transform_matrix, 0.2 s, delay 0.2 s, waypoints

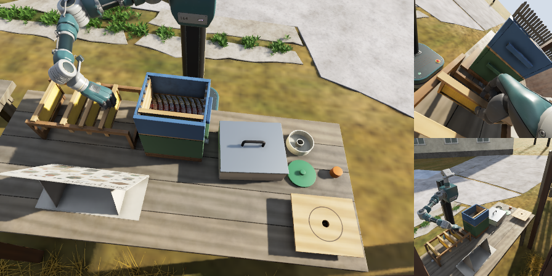R 516 -302 159, 1 0 -100, 0 100 0, 14, tips 15 27 124, 16 67 125, 6 44 73, -10 40 66, -21 39 59. Base. Camera 1139 140 1052, -50 0 -87, -9 99 5
matrix: -1.000 -0.005 0.006 0.516 -0.005 1.000 0.000 -0.302 -0.006 0.000 -1.000 0.159; gripper: 0.014; thumb: 0.015 0.027 0.124; index: 0.016 0.067 0.125; middle: 0.006 0.044 0.073; ring: -0.010 0.040 0.066; little: -0.021 0.039 0.059
base: 0.000 0.000 0.000

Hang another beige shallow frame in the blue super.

matrix: -1.000 -0.005 0.006 0.515 -0.005 1.000 0.000 -0.302 -0.006 0.000 -1.000 0.156; gripper: 0.008; thumb: 0.015 0.031 0.124; index: 0.016 0.063 0.125; middle: 0.006 0.044 0.075
base: 0.000 0.000 0.001
